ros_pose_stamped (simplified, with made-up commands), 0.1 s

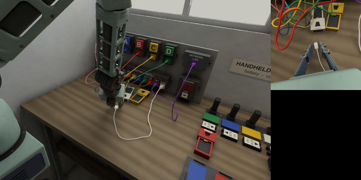R 490 -9 838, 51 27 -82, 47 -88 0, 29. Base. Camera -11 -394 1307, 75 42 -52, 53 -84 8
pose: {position: {x: 0.4899, y: -0.0092, z: 0.8381}, orientation: {x: -0.925, y: -0.230, z: -0.293, w: 0.074}}
gripper: {position: 0.0293}
base: {forward: 0.0000, left: 0.0000, turn_left: 0.000}

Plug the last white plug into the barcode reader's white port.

pose: {position: {x: 0.4899, y: -0.0092, z: 0.8361}, orientation: {x: -0.926, y: -0.228, z: -0.293, w: 0.073}}
